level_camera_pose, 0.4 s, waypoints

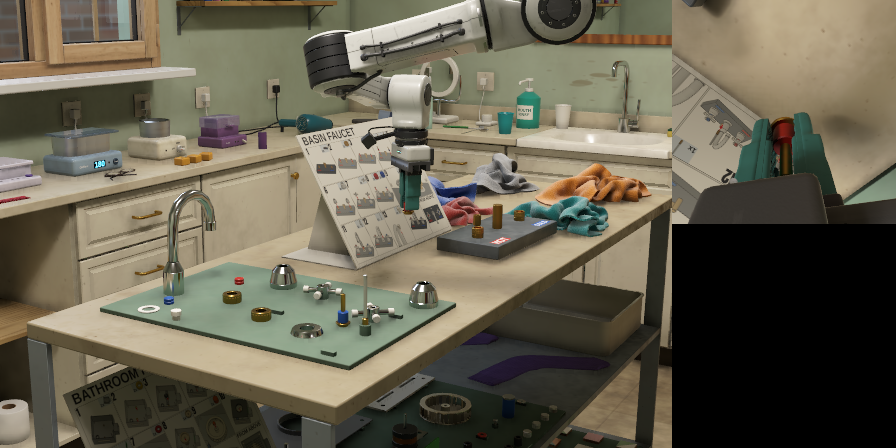R 150 400 1920, 0 100 0, 31 0 -95, 17. Base. Camera 529, 0 23 97, 100 0 0
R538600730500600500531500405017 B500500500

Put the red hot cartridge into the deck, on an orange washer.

R569602747500600501540500408009
